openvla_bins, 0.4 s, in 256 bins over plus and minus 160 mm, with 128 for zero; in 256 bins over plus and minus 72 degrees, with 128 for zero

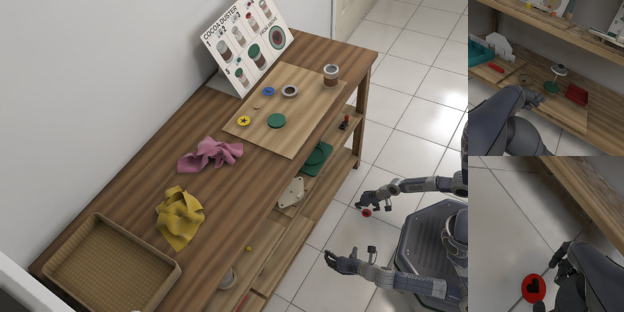R 680 275 2259, 15 62 77, -96 -9 26, 35, tips 15 12 111, 15 81 112, 6 44 74, -10 40 66, -21 39 59. L 441 392 1817, 2 -28 96, 98 -16 -6, 96, tips 15 12 123, 21 -106 124, 4 -106 125, -13 -107 122, -28 -104 102. Base. Camera 2053, -15 -62 -77

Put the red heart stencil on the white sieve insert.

131 137 139 128 128 128 93 128 128 128 128 128 128 128 128 128 128 128 128 128 128 128 128 128 128 128 128 128 255 128 128 128 128 128 128 128 128 128 128 128 128 128 128 128 128 128 128
